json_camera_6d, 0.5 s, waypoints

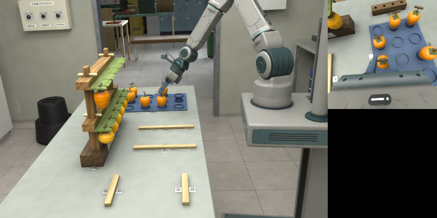R -13 -94 1596, -57 73 38, 16 -36 92, 31. Base. Camera 581, -5 -93 -36
{"arm": {"position": [-0.013, -0.094, 1.596], "rotation": [-0.805, -0.586, -0.093, 0.157, -0.362, 0.919], "gripper": 0.031}, "base": [0.000, 0.000, 0.000]}

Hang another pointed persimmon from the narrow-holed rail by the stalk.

{"arm": {"position": [-0.022, -0.119, 1.547], "rotation": [-0.808, -0.580, -0.104, 0.140, -0.360, 0.922], "gripper": 0.030}, "base": [0.000, 0.000, 0.000]}
